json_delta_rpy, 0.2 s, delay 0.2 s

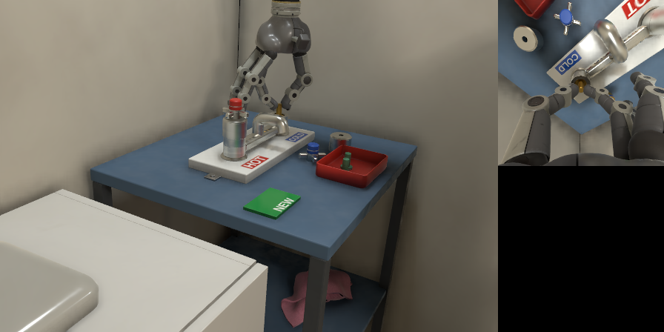R 675 -95 94, 0 0 -100, 54 84 0, 7, tips 0 -16 175, 30 95 176, 0 14 177, -30 96 175. Base. Camera 51 741 369, 59 -71 -38, -75 -66 4

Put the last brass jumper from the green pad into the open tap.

{"arm": {"position": {"x": 0.1, "y": 0.0, "z": -1.5}, "grip": 0.00}}
